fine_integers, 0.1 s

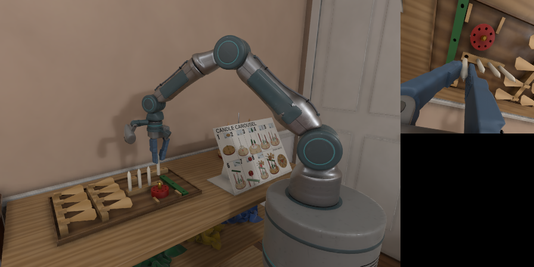R 547 354 135, 1 1 -100, -11 99 1, 12. Base. Camera -388 686 507, 83 -49 -25, -51 -86 0
54669,35375,13497,-1659,31280,100,1242,0,0,0

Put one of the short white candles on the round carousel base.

55006,31820,17234,-2020,31279,78,41,0,1,0
